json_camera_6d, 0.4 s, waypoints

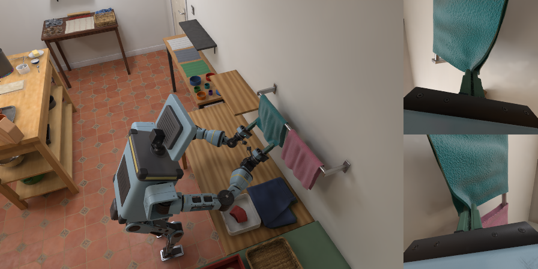R 435 67 1586, 70 -64 -31, -63 -36 -68, 4. L 360 -79 1739, 70 -65 -31, 63 35 69, 3. Base. Camera 2349, -4 -68 -73
{"right": {"position": [0.435, 0.067, 1.586], "rotation": [-0.323, -0.676, 0.662, -0.634, -0.365, -0.682], "gripper": 0.004}, "left": {"position": [0.360, -0.079, 1.739], "rotation": [0.339, 0.678, -0.652, 0.633, 0.348, 0.692], "gripper": 0.003}, "base": [0.000, 0.000, 0.000]}

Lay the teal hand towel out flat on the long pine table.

{"right": {"position": [0.369, 0.023, 1.505], "rotation": [-0.322, -0.679, 0.660, -0.605, -0.389, -0.695], "gripper": 0.006}, "left": {"position": [0.294, -0.130, 1.655], "rotation": [0.340, 0.680, -0.650, 0.593, 0.381, 0.709], "gripper": 0.000}, "base": [0.000, 0.000, 0.000]}
